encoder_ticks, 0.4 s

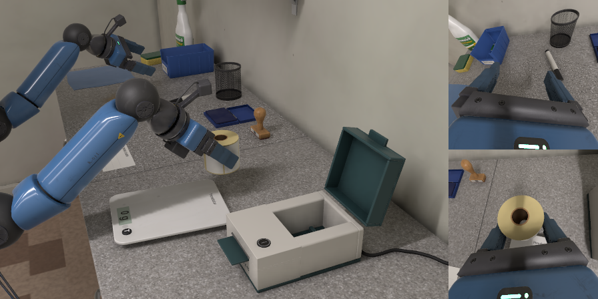R joints 1 18 112 11 -85 168, 647 -183 95, 69 18 -70, 25 -97 0, 72. L joints 23 15 113 4 -66 149, 637 430 126, 83 27 -48, 7 -91 -40, 94. Torso joints 616. Camera 360 -1019 551, 30 84 -45, 93 -36 -4
2060,2248,3326,2177,1076,3960,72,2305,2213,3335,2097,1293,3742,94,616

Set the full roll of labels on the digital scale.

2115,2119,3496,2207,1023,3936,60,2305,2213,3335,2097,1293,3742,94,616
